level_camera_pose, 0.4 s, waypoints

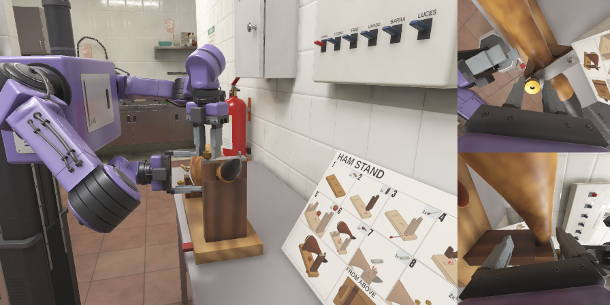R -92 262 802, 100 1 6, 0 -99 16, 87. L -53 188 733, 0 100 0, 85 0 -53, 37. Base. Camera 469, 0 25 97, 100 1 0
R477566450600501506500401516087 L487547433500600500585500447037 B500500500

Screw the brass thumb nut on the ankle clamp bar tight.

L487547433500600500600500493037
